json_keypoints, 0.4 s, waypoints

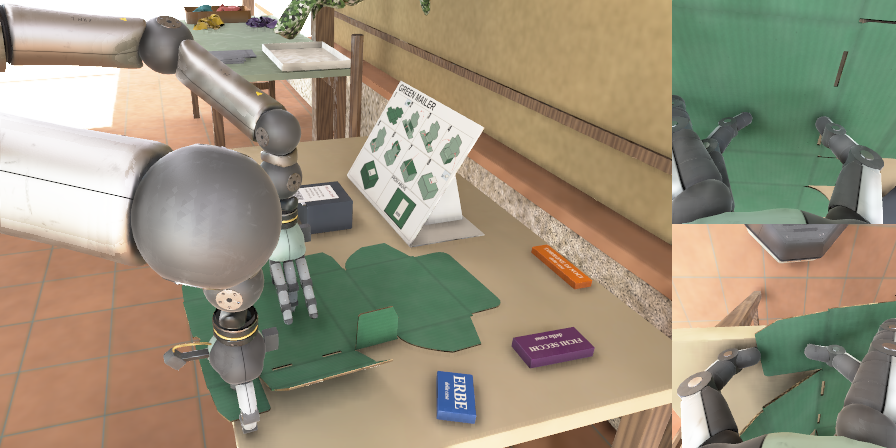R 407 -171 4, 0 11 -99, 0 99 11, 46, tips 0 -34 129, 23 102 130, 0 30 130, -23 102 130. L 548 62 20, -1 -1 -100, 0 100 -1, 75, tips 0 47 145, 23 -103 129, 0 -45 146, -23 -103 129. Base. Camera 300 -792 631, 34 82 -47, 93 -38 1
{"right": {"points": [407.2, -184.4, 123.1, 406.6, -204.3, 0.2, 406.9, -138.4, 7.5], "thumb": [0.0, -34.4, 128.8], "index": [23.0, 102.1, 129.7], "middle": [0.0, 29.6, 130.2], "ring": [-23.0, 102.1, 129.7]}, "left": {"points": [548.8, 62.8, 139.8, 548.2, 109.1, 19.4, 547.8, 14.2, 20.3], "thumb": [0.0, 47.3, 144.7], "index": [23.0, -102.9, 128.7], "middle": [0.0, -45.3, 146.5], "ring": [-23.0, -102.9, 128.7]}, "base": [0.0, 0.0, 0.000]}

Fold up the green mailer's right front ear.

{"right": {"points": [409.0, -181.5, 141.4, 408.1, -192.6, 19.1, 408.3, -140.8, 25.5], "thumb": [0.0, -29.9, 129.7], "index": [23.0, 103.2, 129.0], "middle": [0.0, 29.5, 130.1], "ring": [-23.0, 103.2, 129.0]}, "left": {"points": [548.9, 62.2, 130.5, 548.1, 115.6, 10.4, 547.5, 8.6, 10.5], "thumb": [0.0, 48.6, 145.0], "index": [23.0, -103.6, 128.9], "middle": [0.0, -56.4, 147.0], "ring": [-23.0, -103.6, 128.9]}, "base": [0.4, 0.3, 0.000]}
